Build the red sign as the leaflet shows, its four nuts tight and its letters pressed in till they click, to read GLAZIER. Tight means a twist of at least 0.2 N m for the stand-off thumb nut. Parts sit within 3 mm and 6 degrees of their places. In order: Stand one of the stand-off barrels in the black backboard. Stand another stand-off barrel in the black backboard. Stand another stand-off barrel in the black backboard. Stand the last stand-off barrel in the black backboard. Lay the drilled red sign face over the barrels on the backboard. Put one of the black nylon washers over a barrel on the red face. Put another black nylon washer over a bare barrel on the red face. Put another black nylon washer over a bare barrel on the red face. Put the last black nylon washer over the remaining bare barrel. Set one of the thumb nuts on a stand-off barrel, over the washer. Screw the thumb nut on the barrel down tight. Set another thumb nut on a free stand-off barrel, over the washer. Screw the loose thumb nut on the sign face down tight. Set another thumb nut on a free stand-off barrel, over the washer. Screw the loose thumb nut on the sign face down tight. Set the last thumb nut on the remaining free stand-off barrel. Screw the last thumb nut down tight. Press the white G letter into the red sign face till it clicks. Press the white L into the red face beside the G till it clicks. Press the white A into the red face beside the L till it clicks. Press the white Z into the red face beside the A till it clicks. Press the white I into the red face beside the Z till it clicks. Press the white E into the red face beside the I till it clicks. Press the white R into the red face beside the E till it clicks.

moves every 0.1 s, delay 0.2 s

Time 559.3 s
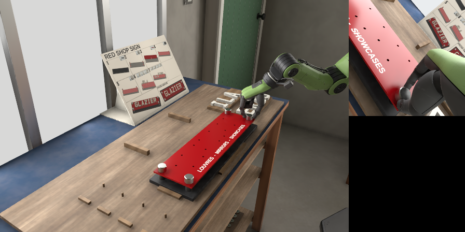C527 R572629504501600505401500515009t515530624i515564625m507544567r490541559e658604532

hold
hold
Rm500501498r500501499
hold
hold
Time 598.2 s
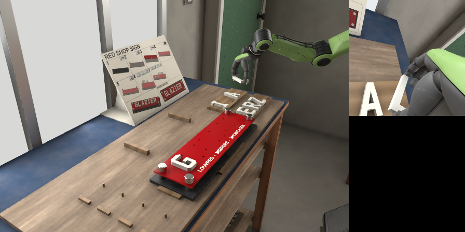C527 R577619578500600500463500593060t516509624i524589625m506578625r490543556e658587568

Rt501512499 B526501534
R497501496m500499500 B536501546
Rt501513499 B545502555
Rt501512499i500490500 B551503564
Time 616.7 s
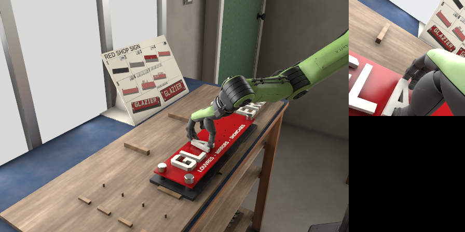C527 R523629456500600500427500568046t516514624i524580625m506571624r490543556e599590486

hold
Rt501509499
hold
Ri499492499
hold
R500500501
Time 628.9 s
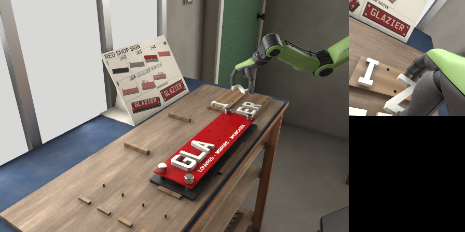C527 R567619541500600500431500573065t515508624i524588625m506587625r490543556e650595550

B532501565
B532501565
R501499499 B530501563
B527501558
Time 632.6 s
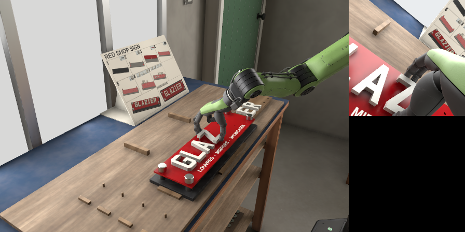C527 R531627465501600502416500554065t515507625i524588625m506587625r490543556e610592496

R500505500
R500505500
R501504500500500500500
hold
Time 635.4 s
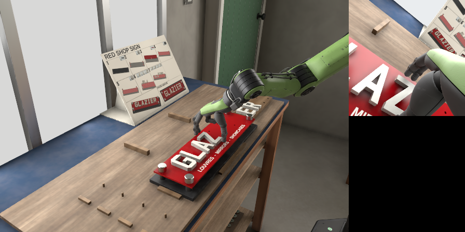C527 R531625465501600502417500555081t515499625i524595626m507595625r490541565e609591496

R483485482499489500500
R479495477499485501500
R475499475499484501500
R475500476499485501500
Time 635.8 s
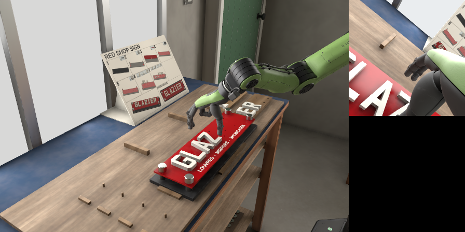C527 R523619458501600501410500543081t515499625i524595626m507595625r490541566e605587489

R485500484499490501500
hold
hold
R501500501500500500500
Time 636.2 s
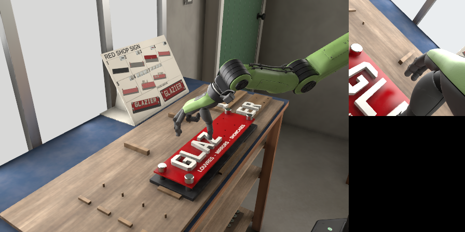C527 R516619451500600500404500529081t515499625i524595625m507595625r490541566e603583483

R500500500
hold
B499500499
B492500491
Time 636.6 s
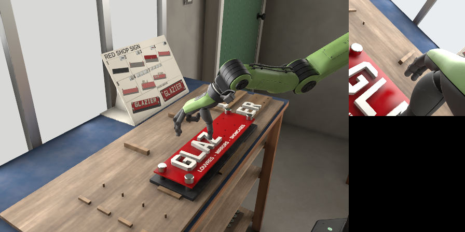C527 R517619451500600500404500529081t515499625i524595625m507595625r490541566e603583483

B480500475
R501499504 B466501457
B455502443
B448503436
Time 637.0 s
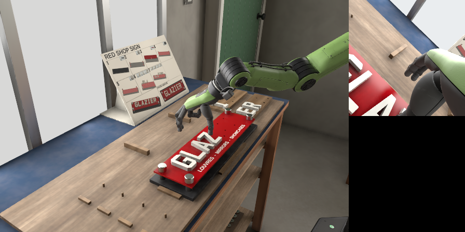C527 R520619471500600501406500535081t515499625i524595626m507595625r490541566e609583497

R502498501 B447503435
B449503439
B456502447
R500500498 B467501461
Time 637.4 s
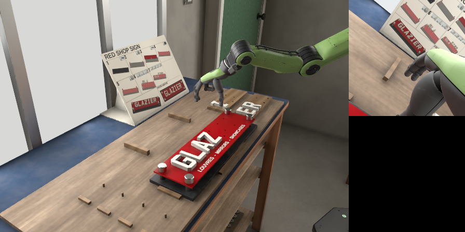C527 R537619520500600500414500551081t515499625i524595625m507595625r490541566e626583525

R499501497500500500500 B480501477
hold
R497502496
R498501497
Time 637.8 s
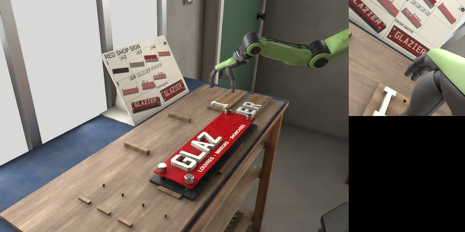C527 R552618548500600500420500560081t515499625i524595625m507595625r490541566e643583547

hold
hold
hold
hold
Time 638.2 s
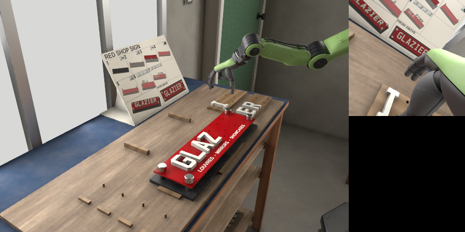C527 R551619546500600500420500559081t515499625i524595625m507595625r490541566e643583547

hold
hold
hold
R499520500500498500500
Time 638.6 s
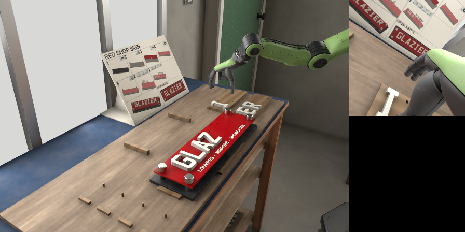C527 R551619546500600500420500559081t515499625i524595625m507595625r490541566e643583547

R497539499500496500500
R498541499500496500500
R499531500500497501500
R500517500
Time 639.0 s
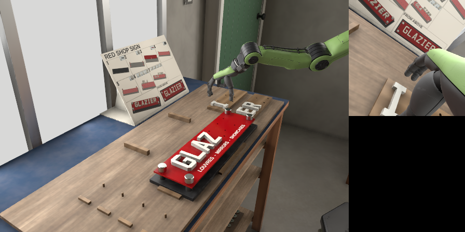C527 R551629546500600500417500556081t515499625i524595625m507595625r490541566e644585546

R501505500
R500500500500500500500
R500500500
hold
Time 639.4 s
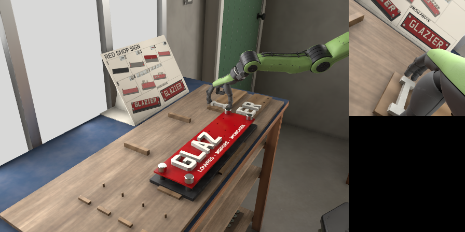C527 R551636546500600500416500555081t515499625i524595625m507595625r490541566e645586545

Rt500504500i500496500m500496500
Rt500511500i500489500m500490500
Rt500508501i500496501m500496500
Rt500501500i500499500m500498500
Rt500505500i500497500m500497500
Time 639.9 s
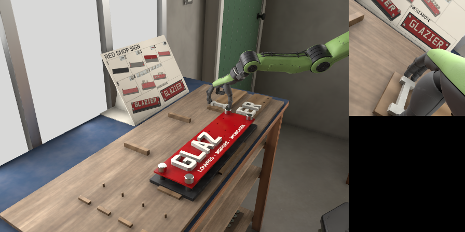C527 R550636546500600499416500555072t515503625i524590626m507590625r490541566e645586545

Rt501518499i499490499m500490499r500500498
Rt502531496i499484499m499484497r500500497
Rt502533495i499484499m499484497
Ri499484499m499484497r500500497
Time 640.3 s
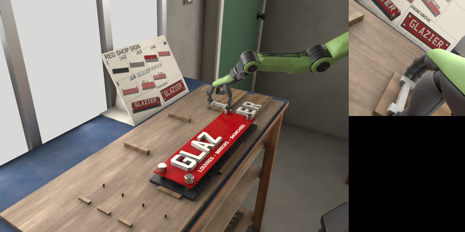C527 R550636546500600499416500555065t515507625i524587625m506587625r490541564e645586545

Rt501529496i499485499m500485498r500500497
Rt501526497i499486499m500486498
Rt501523497i499487499m500487498r500501497
Rt501522498i499489500m500488499
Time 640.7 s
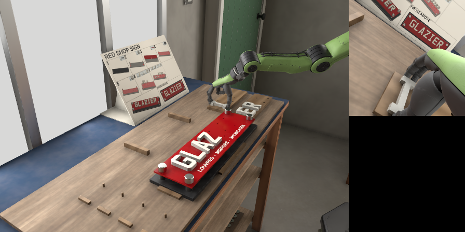C527 R550636546500600499416500555064t515507625i524587625m506587625r490541561e645586545

R500498499t501520498m500490499r500501497
R500492499t500519499i500491500
R501484500501500500500r500501498
R504469500501503499500
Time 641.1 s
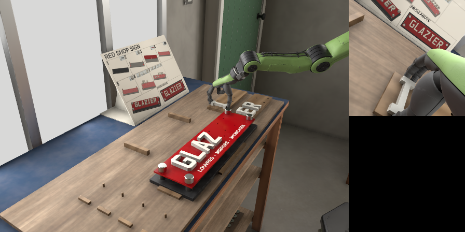C527 R550634546500600500416500555065t515507625i524586626m506586625r490542557e645586545

R510458499500506499500
R526467499500511500500t501520499r500501499
R544484499500515500500
R553494498499516500500
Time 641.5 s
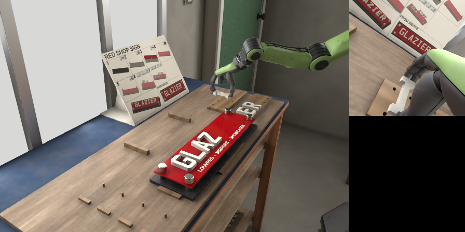C527 R556620546500600501422500562065t515506625i524586626m507586625r490543556e646587549

R551498498499516500500
R531500498500510499500t502521498i499490499
R510501499
R501501499500501499500
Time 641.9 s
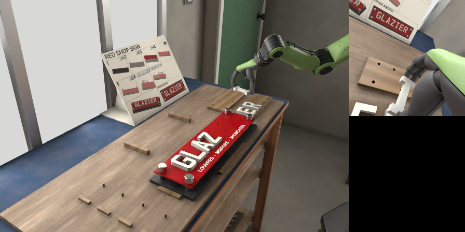C527 R575618545499600500436499577065t515507625i524586625m507586625r490543555e656593557

hold
Rt501519499i499491500
Rt501517499m499491499 B501500501
Ri499492500 B508500508
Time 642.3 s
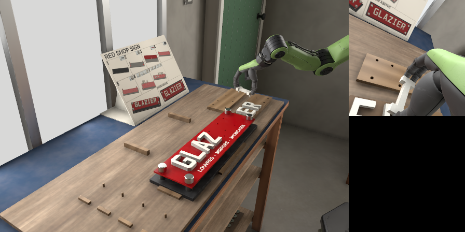C527 R575619545500600500437500577065t515507625i524586625m507586625r490543555e656593557

B522500519
Rt500517499m500491499 B537501528
R496503496 B548501534
R497502497 B553501540
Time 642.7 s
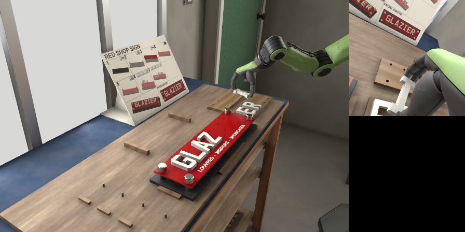C527 R566618528499600500431500573065t515507625i523587625m506586625r490543555e644593545

B554501543
B550501541
B541500534
B528500523
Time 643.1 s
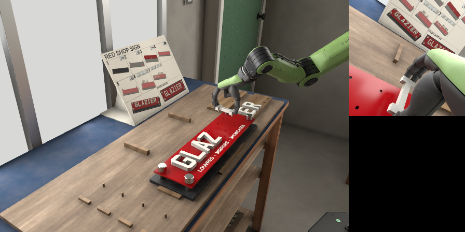C527 R546619494500600500423500564065t515507625i523587625m506587625r490543555e625593524

B513499511
R503498504
hold
R501499500
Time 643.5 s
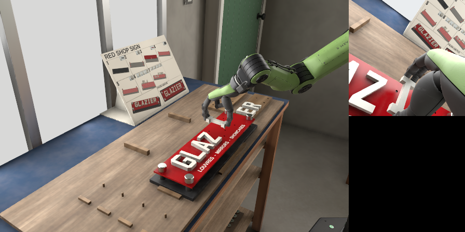C527 R538619478500600500420500560065t515507625i523587625m506586625r490543555e613593508

hold
hold
hold
hold
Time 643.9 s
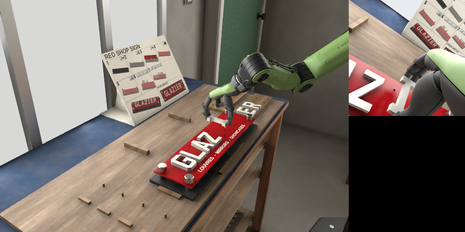C527 R539619477500600500420500560065t515507625i523587625m506587625r490543555e613593508

hold
hold
R499513498500497500500t499517499i500491500 B500500500
R499523497500494500500
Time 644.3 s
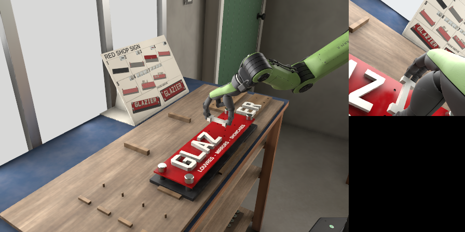C527 R539619477500600500420500560065t515507625i523587625m506587625r490543555e613593508

R500517499
R500505500
hold
hold
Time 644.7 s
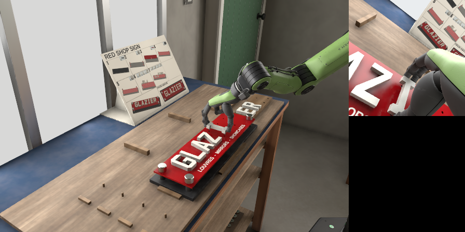C527 R538625476500600500417500555065t514507624i524586625m506587625r490543555e615595509

R500500500
R500502500
R500504500499501501500
R500505500
R500505500499501500500
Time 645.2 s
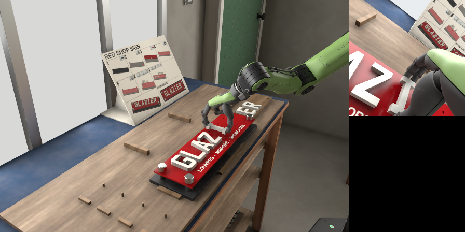C527 R538626477499600499417500556065t514507624i524586625m506587625r490543555e616596509

R500506500
R500506499499500501500
R501505500t502518499
R501504500
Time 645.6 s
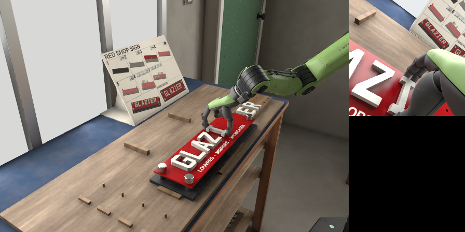C527 R538629476499600498417500556065t514507624i524586625m506587625r490543555e617596509

R500504500
hold
hold
R500501500
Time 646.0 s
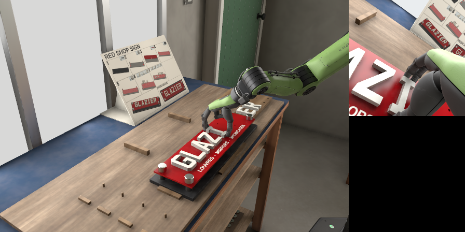C527 R538629477498600498417500556065t515507625i524586625m506587625r490543555e617597509

R500498500
hold
hold
R501498500500500500500t501509500i500496500m500495499
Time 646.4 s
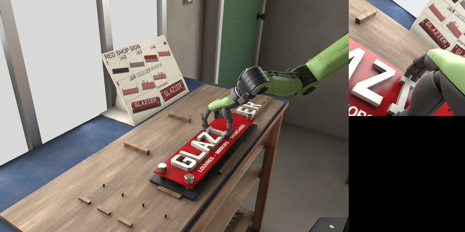C527 R538629477499600498417500556065t515507625i524586625m506587625r490543555e617597509

Rt501500500i500500499m500499500
Rt500498500i500501500m500501500
Rt500497500i500503500m500503500
Rt500497500i500504501m500504500
Rt500494500i500506500m500507500r500499502
Rt500496500m500505500r500499505
